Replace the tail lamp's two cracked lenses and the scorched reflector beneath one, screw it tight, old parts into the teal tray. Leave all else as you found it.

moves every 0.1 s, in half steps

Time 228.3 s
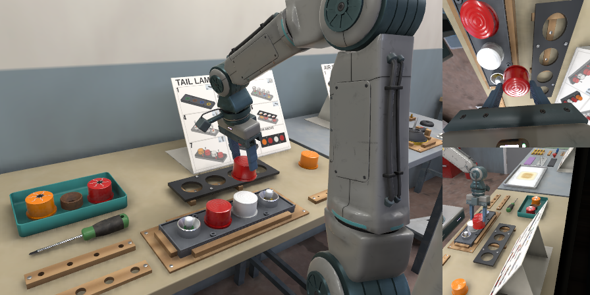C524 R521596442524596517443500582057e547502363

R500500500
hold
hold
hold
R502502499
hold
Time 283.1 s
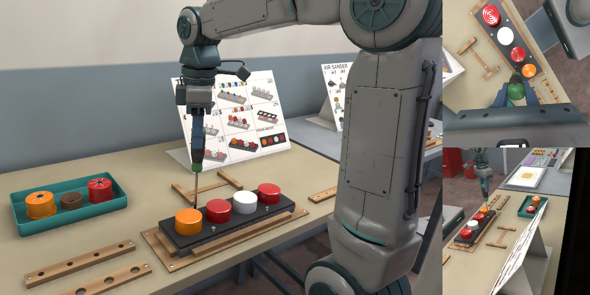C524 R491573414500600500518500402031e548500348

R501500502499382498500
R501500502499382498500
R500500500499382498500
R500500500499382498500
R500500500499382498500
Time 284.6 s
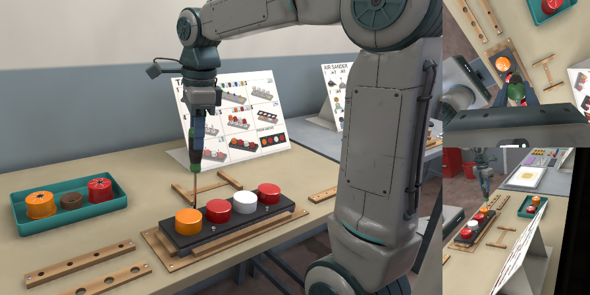C524 R491574414500600501466499594031e548500348

R502498499499382498500
R500500500500382500500
R502500499500382500500
R502502499500390500500
R500510500500432500500
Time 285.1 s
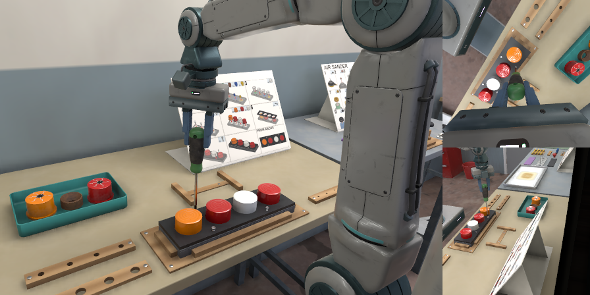C524 R492574414499600500401499514031e548500348

R500516500500484500500
R499514498500544500500
R500512500498592501500
R498512501498616501500
R498512501498620501500
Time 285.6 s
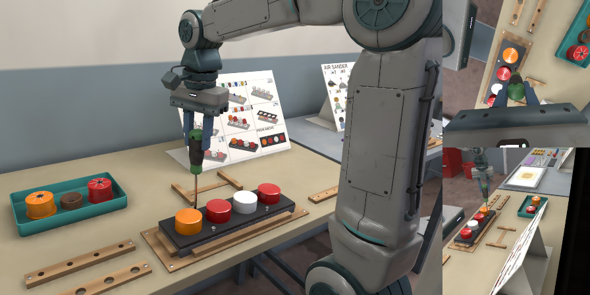C524 R492574414499600501418499557031e548500348

R498512501498620501500
R498512501498620501500
R497512499498620501500
R496512500498620501500
R498512501499620503500
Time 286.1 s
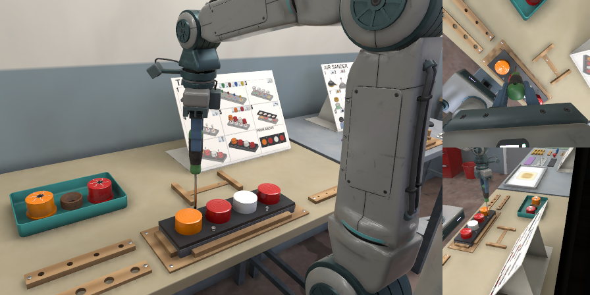C524 R491574414501600501514499599031e547500348

R498512501499620503500
R498512501499620503500
R499512503499620503500
R499512503499620503500
R499512503501620502500
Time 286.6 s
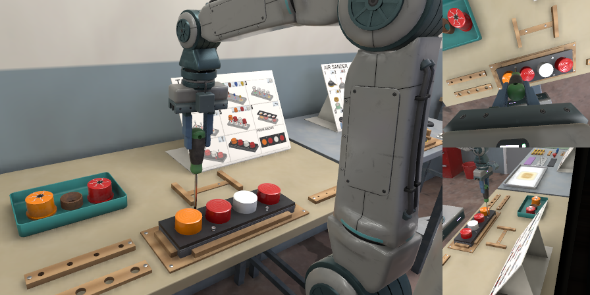C524 R492575415501600500595499532031e547500349

R498512501501618502500
R501512502501620502500
R501512502501620502500
R500512500501620502500
R499512498501620502500
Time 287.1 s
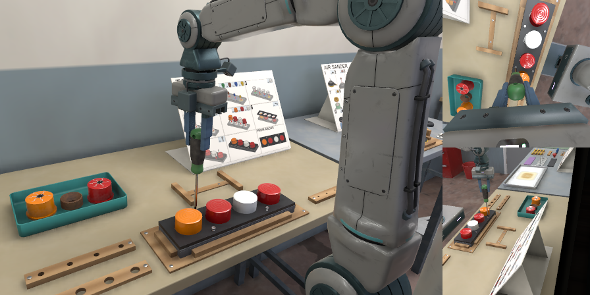C524 R492575414500600499572499431031e547500349

R499512498501620502500
R497512499500620500500
R497512499500612500500
R498512501500570500500
R500512500498528501500
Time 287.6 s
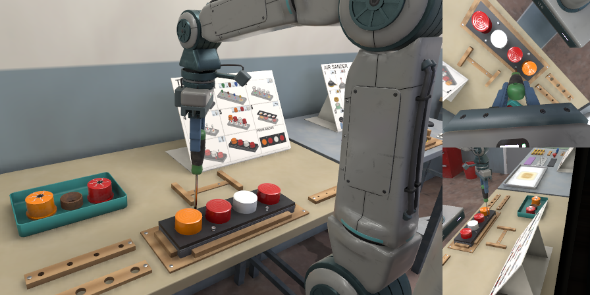C524 R491575414500600500485500401031e547500349

hold
R500512500500502500500
hold
R498510501
R498502501
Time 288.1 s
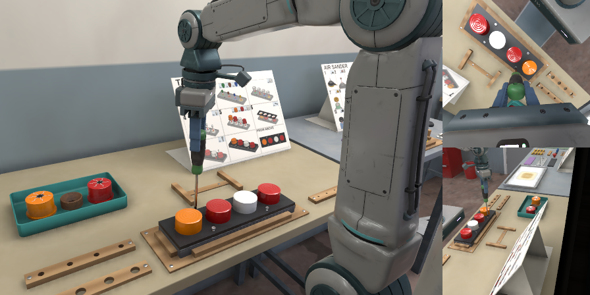C524 R492575414500600500483500402031e548500348

R497492499500492500500
R499490498500452500500
R500494500500408500500
R501500502500386500500
R501500502499382498500
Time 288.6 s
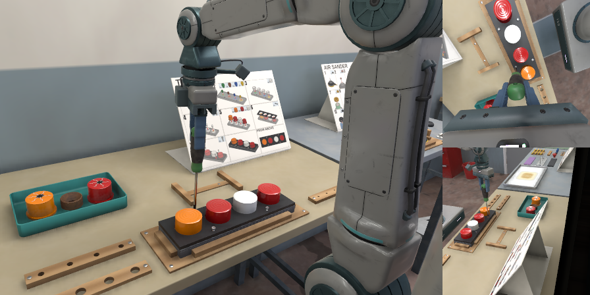C524 R491573414500600500539500408031e548500348

R500500500499382498500
R500500500499382498500
R500500500499382498500
R500500500500384500500
R500500500500384500500
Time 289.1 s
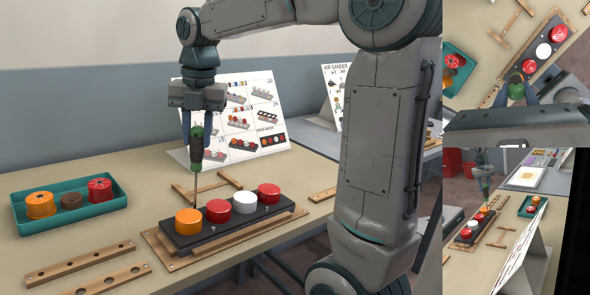C524 R491574414501600500600499493031e547500348

R501500502499382498500
R501500502499382498500
R498500501500382500500
R500500500500382500500
R500500500502382499500
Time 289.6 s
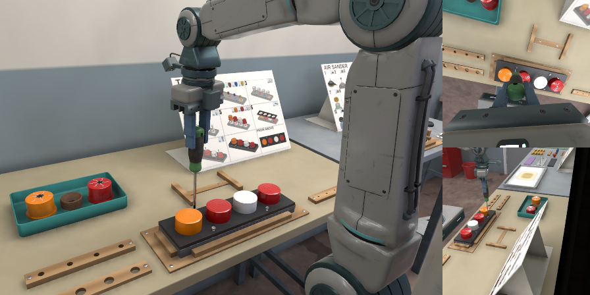C524 R491574414500600500551500586031e548500348

R500500500501382497500
R499500498499382498500
R499500498500382500500
R500500500500382500500
R502498499500382500500
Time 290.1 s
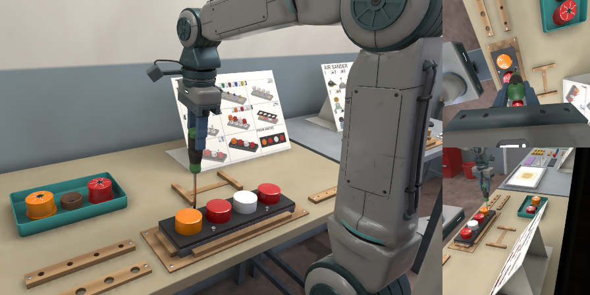C524 R491574414500600501446499584031e548500348

R502500499499382498500
R502500499499384498500
R500500500500392500500
R500508500500430500500
R500516500500482500500
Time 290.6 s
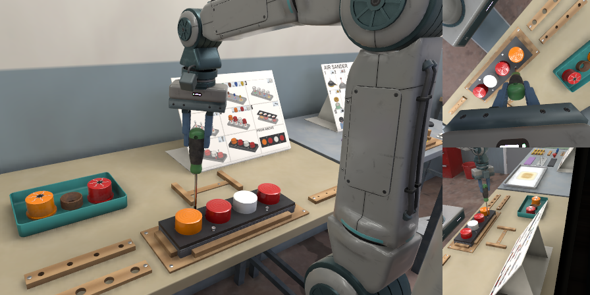C524 R491574414499600500400499508031e548500348

R500514500500544500500
R500512500500594500500
R500512500500616500500
R498512501498620501500
R498512501498620501500
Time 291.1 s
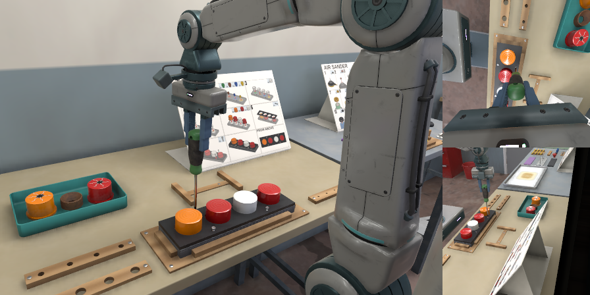C524 R491575414500600501432499573031e548500348

R498512501498620501500
R497512499501620502500
R498512501499620503500
R498512501499620503500
R499512503499620503500
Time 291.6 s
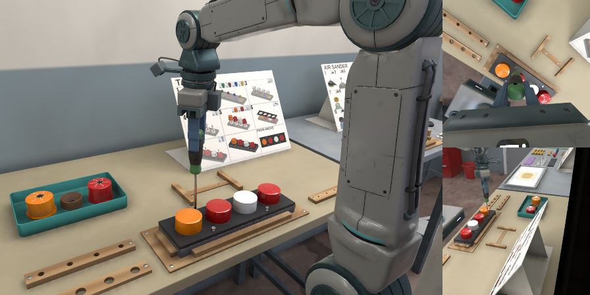C524 R491575414501600501535499594031e547500348

R499512503499620503500
R499512503499620503500
R499512503499620503500
R501512502501620502500
R500512500501620502500
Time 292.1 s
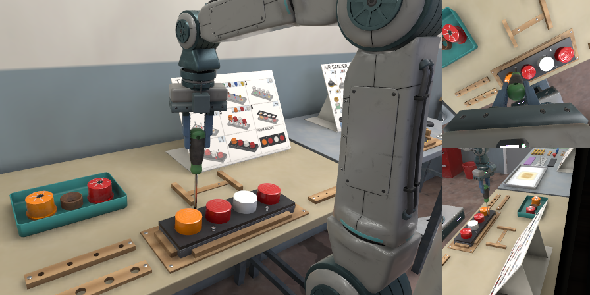C524 R491575415501600500599499512031e547500349

R500512500501622502500
R500512500501622502500
R500512500499620503500
R500512500499620503500
R499512498501620502500
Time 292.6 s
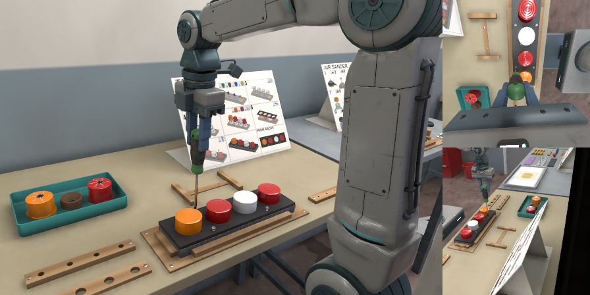C524 R492575414500600499555499416031e547500349

R496512498501620502500
R497512499499612503500
R498512501499572503500
hold
R497512499
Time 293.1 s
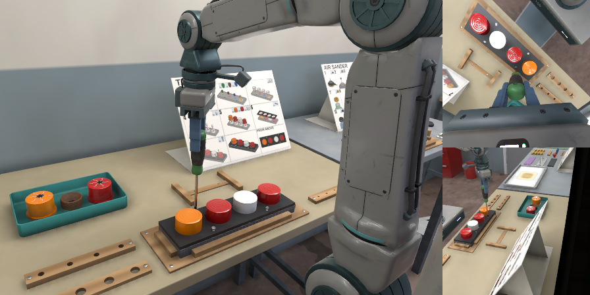C524 R492575414500600500483500401031e547500348

hold
hold
R498502501498502501500
R498492501498494501500
R500490500498452501500
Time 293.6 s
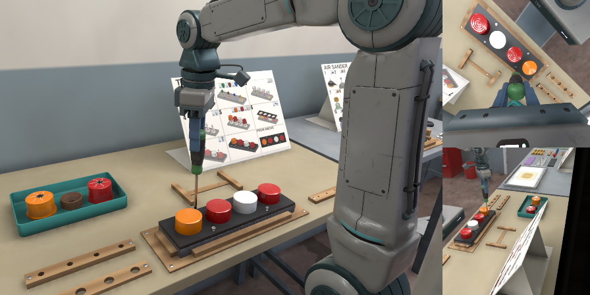C524 R491575414500600499483500401031e547500349

R502494499500408500500
R501500502500388500500
R499500503500382500500
R501500502499382498500
R500500500499382498500
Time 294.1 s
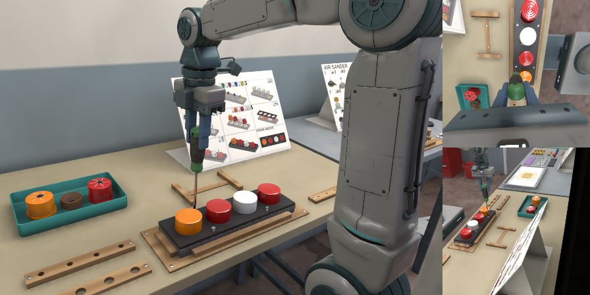C524 R492574414500600500575499433031e547500349

R500500500499382498500
R500500500500382500500
R500500500500382500500
R500500500499382498500
R498500501501384497500
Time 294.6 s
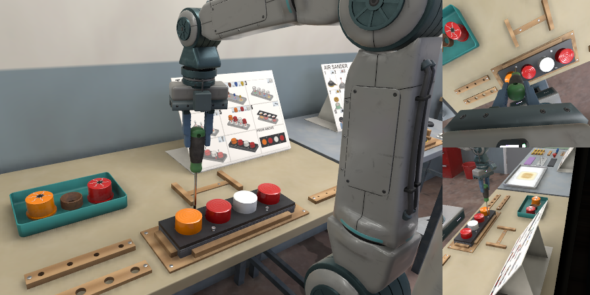C524 R491574414501600500593500537031e547500349

R498500501500384500500
R500500500500382500500
R502500499500382500500
R500500500501382497500
R500500500501382497500
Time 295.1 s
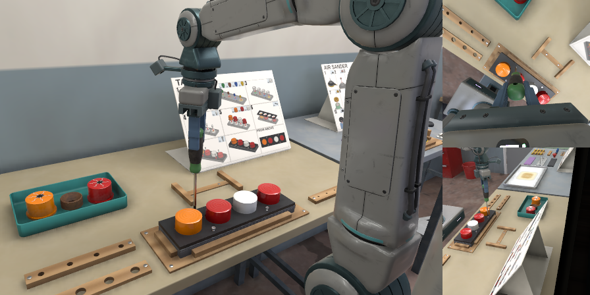C524 R491574414500600501510499600031e548500348

R499500498499382498500
R501498497500382500500
R502498499500382500500
R502500499500382500500
R500500500499382498500
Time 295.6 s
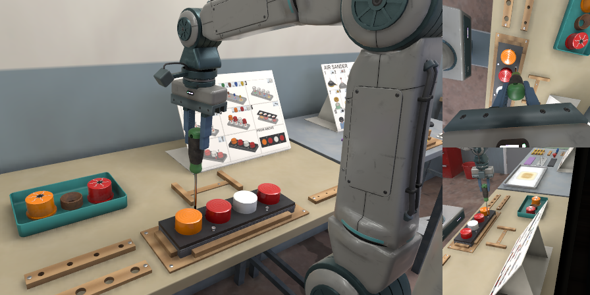C524 R491574414500600501422499562031e548500348

R500502500499390498500
R500508500500432500500
R500516500500484500500
R500514500500544500500
R500514500498592501500
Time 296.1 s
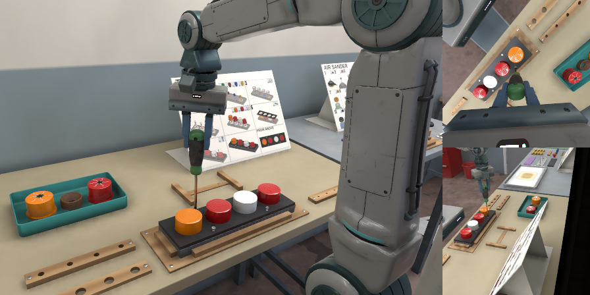C524 R491575414499600501402499518031e548500348

R500512500498616501500
R500512500500620500500
R498512501498620501500
R498512501498620501500
R498512501498620501500
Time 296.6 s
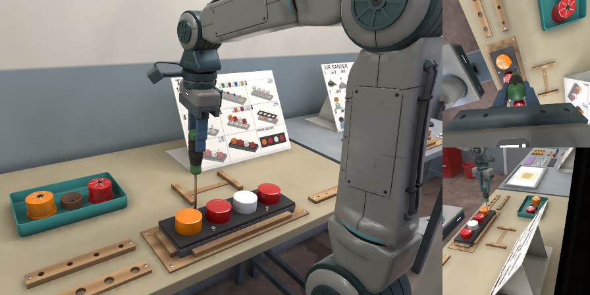C524 R491575414500600501470499595031e548500348

R497512499498620501500
R498512501499620503500
R498512501499620503500
R498512501499620503500
R499512503499620503500
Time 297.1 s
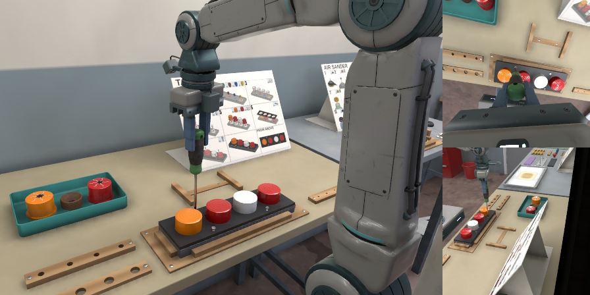C524 R491575415501600501571498570031e547500349

R499512503499620503500
R499512503499620503500
R500512500499620503500
R500512500502622503500
R500512500501622502500
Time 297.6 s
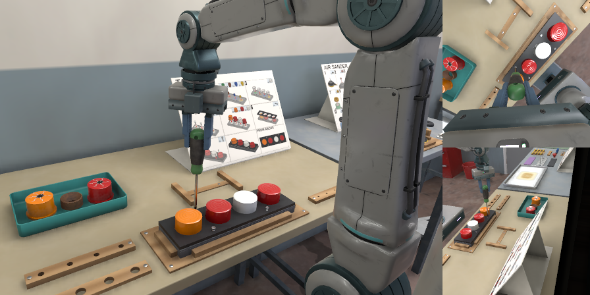C524 R492575414501600500595499468031e547500349

R500512500499620503500
R500512500499620503500
R499512498501620502500
R496512498501620502500
R497512499501612502500
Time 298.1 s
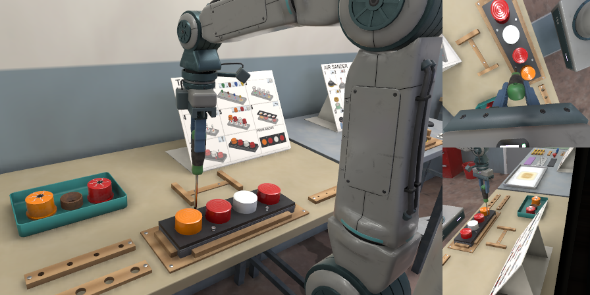C524 R492575414500600500514500401031e547500349

R497512499499572503500
R498512501
hold
R498512501500502500500
hold
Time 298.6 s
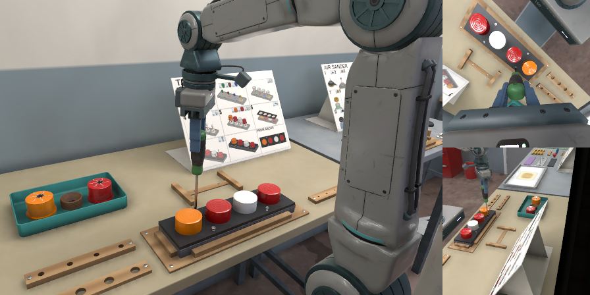C524 R492575414500600500483500401031e547500348

hold
R498502501
R499492498500494500500
R500490500500452500500
R500494500500408500500
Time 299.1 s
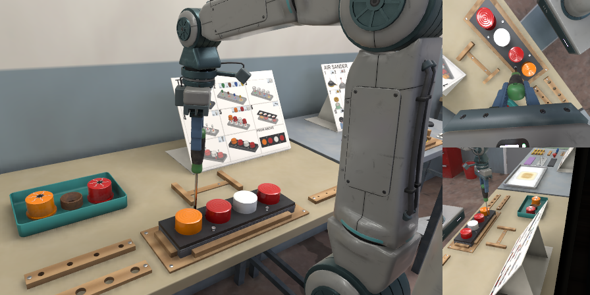C524 R491574414500600500508500400031e548500348

R501500502500388500500
R501500502499382498500
R501498502499382498500
R501500502499382498500
R501502502499382498500
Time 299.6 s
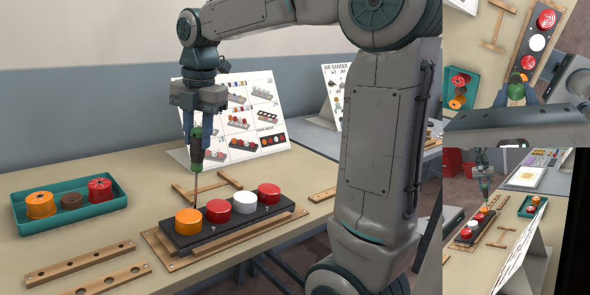C524 R492574414501600500592499461031e547500348

R500500500500382500500
R498500501500382500500
R500500500499382498500
R500500500499384498500
R498500501499384498500
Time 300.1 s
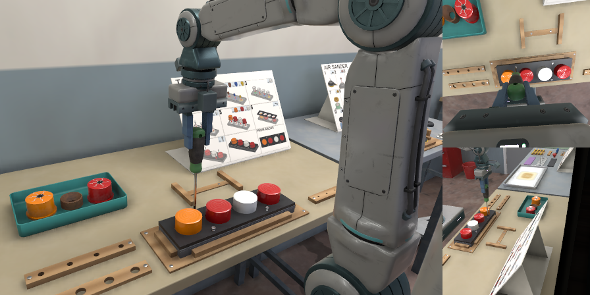C524 R491574414501600500583500556031e547500348

R500500500500382500500
R500500500500382500500
R500498500502382499500
R500498500501382497500
R499500498499382498500
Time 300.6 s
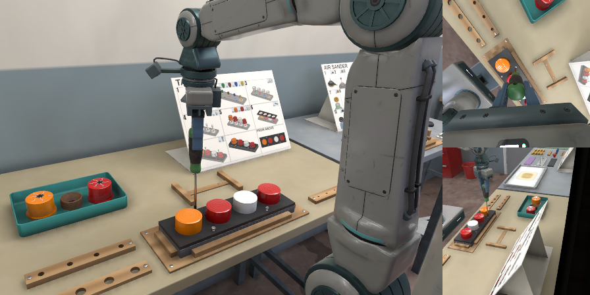C524 R491574414500600501477499597031e548500348

R500500500500382500500
R500500500500382500500
R501500497499382498500
R501500497499382498500
R502502499500392500500
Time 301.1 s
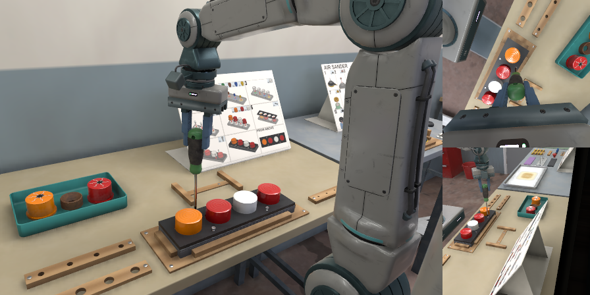C524 R491574414500600500403500524031e548500348

R502508499500432500500
R500516500500482500500
R500514500500544500500
R498512501498594501500
R499512503498616501500
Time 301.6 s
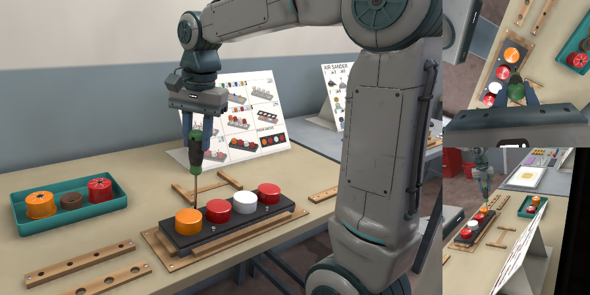C524 R491575414499600501412499547031e548500348

R498512501498620501500
R500512500498620501500
R498512501498620501500
R498512501498620501500
R497512499498620501500
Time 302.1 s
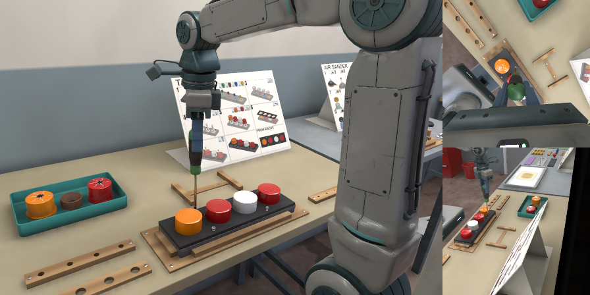C524 R491575415501600501503499600031e547500348

R498512501499620503500
R498512501499620503500
R498512501499620503500
R498512501499620503500
R498512501499620503500
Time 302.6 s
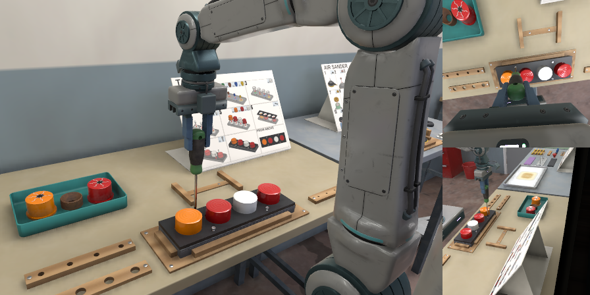C524 R492575415501600500590499543031e547500349

R498512501499618503500
R500512500501618502500
R500512500501620502500
R500512500501620502500
R500512500501620502500
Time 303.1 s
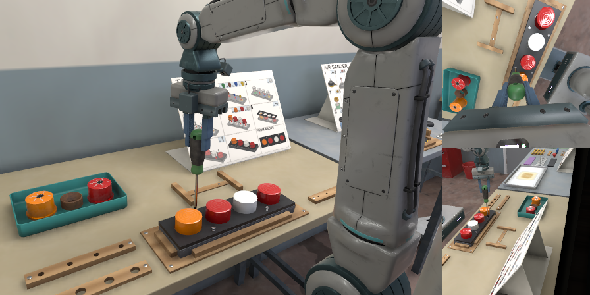C524 R492575414501600499579499439031e547500349

R499512498501620502500
R499512498501620502500
R497512499501620502500
R497512499499612503500
R497512499499572503500
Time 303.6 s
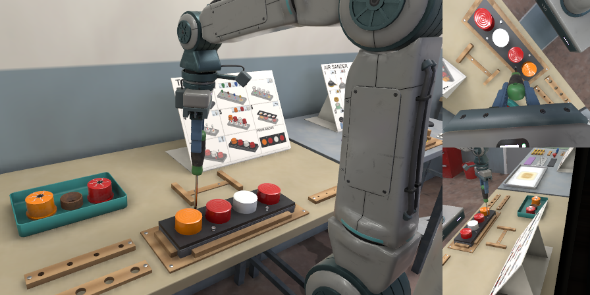C524 R492575414500600500488500401031e547500348

hold
R497512499500506500500
hold
hold
R498502501
R498492501498492501500
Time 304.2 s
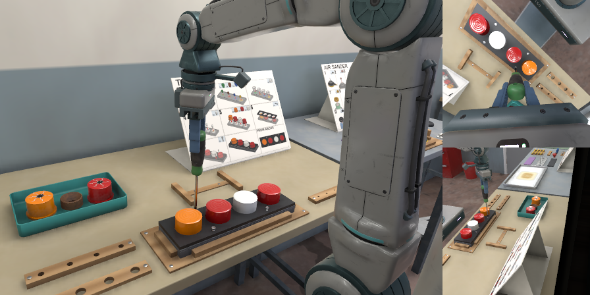C524 R491575414500600500483500401031e547500348

R500490500498452501500
R502494499500408500500
R501498502500388500500
R501500502500384500500
R501500502499382498500
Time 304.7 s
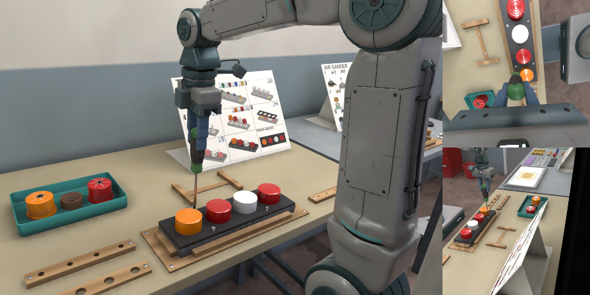C524 R491574414500600500558500418031e548500348

R501500502499382498500
R499500503499382498500
R501500502500382500500
R500500500500382500500
R500500500499382498500
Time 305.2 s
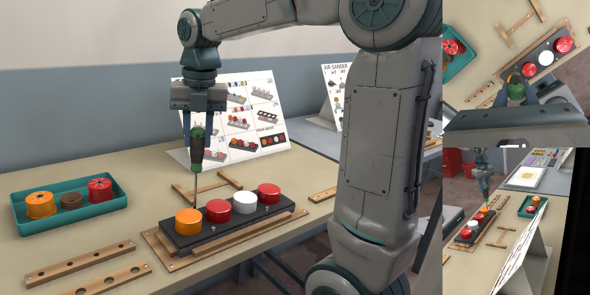C524 R492574414500600500599500515031e548500348

R498500501501382497500
R498500501500382500500
R500500500500382500500
R500500500499384498500
R499500498501382497500
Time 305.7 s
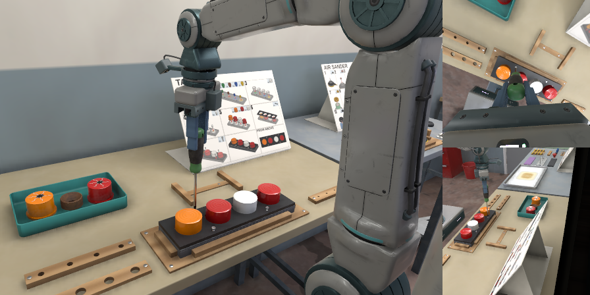C524 R491574415500600500541500591031e547500348

R497500499500382500500
R499500498500382500500
R500500500500382500500
R502500499500382500500
R502498499500382500500
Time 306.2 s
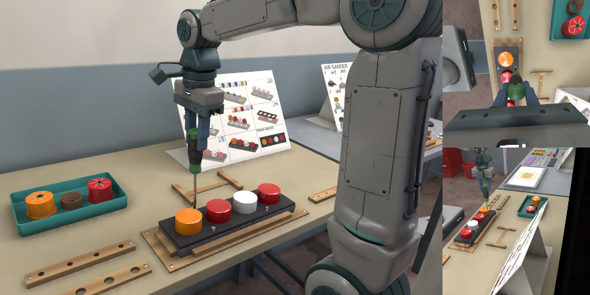C524 R491574414499600500429499571031e548500348

R501498497501382497500
R499502498501392497500
R499510498500432500500
R500518500498482501500
R500514500498544501500
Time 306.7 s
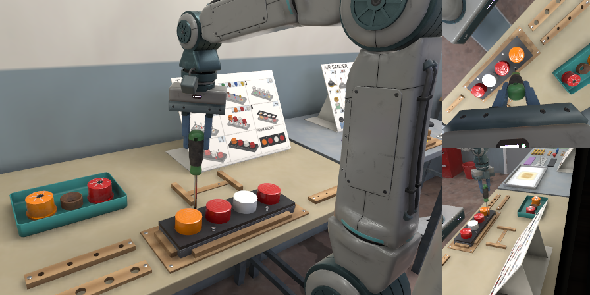C524 R491575414499600501400499505031e548500348

R498512501498592501500
R498512501498612501500
R500514500498616501500
R500514500498616501500
R498514501498616501500
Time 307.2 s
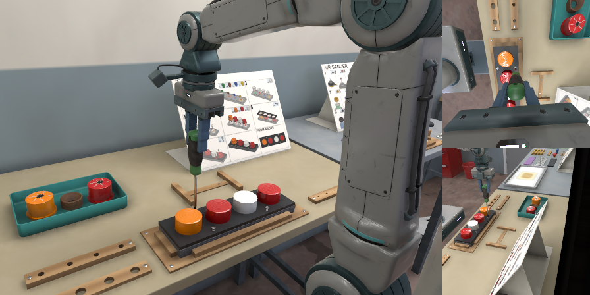C524 R491575414500600501447499585031e548500348

R498514501498618501500
R498514501498618501500
R498514501499618503500
R498514501499618503500
R500514500499618503500
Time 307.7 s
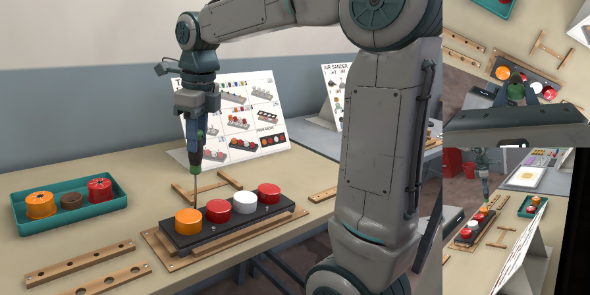C524 R491575415501600501550498587031e547500349

R501514502499618503500
R501514502499618503500
R500514500499610503500
R500514500499572503500
hold
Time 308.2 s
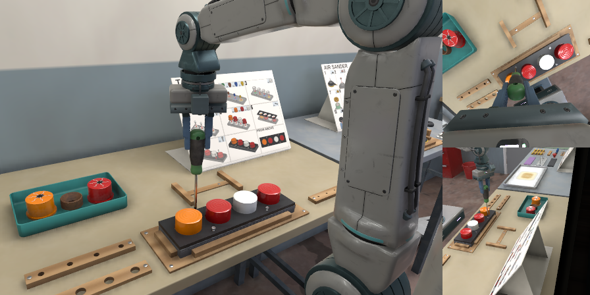C524 R492575414501600501599499514031e547500349

R500514500498510501500
hold
hold
R500512500498548501500
R500512500498582501500
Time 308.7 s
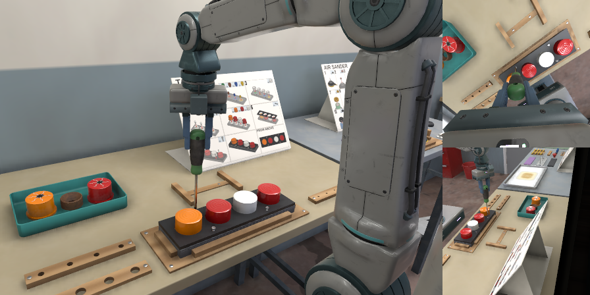C524 R492575414501600501600499500031e547500348

R500512500498564501500
hold
R500512500498510501500
hold
R500512500498504501500
R501510502498494501500
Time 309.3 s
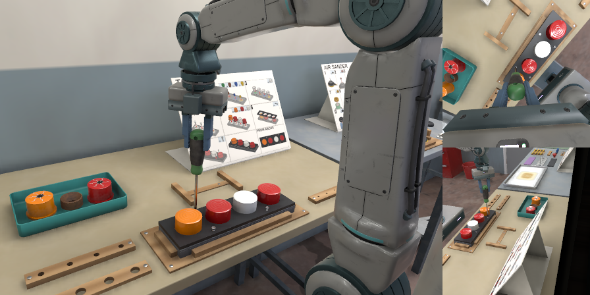C524 R492575414501600501597499475031e547500348

R499506503498482501500
R500492504498476501500
R504480509500474500500
R516474525500446500500
R529482541499412498500
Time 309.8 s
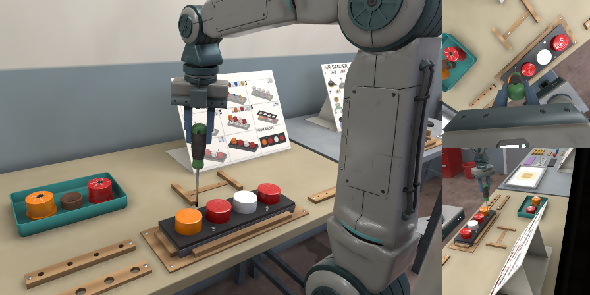C524 R493572417500600500600499504031e547500349

R540492548499396498500
R549498542500392500500
R553498537500392500500
R554500536502392499500
R554500539501392497500
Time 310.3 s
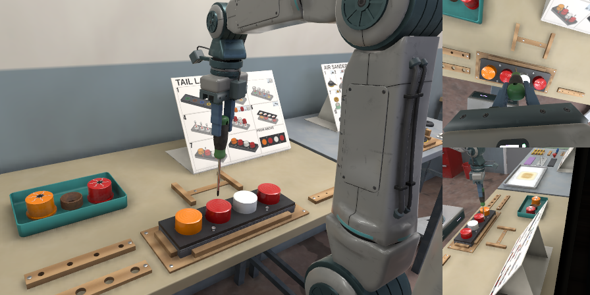C524 R504571427500600500560500580031e548500352

R553500537501392497500
R554500536499390498500
R556502531500392500500
R551504520500406500500
R541506509500424500500
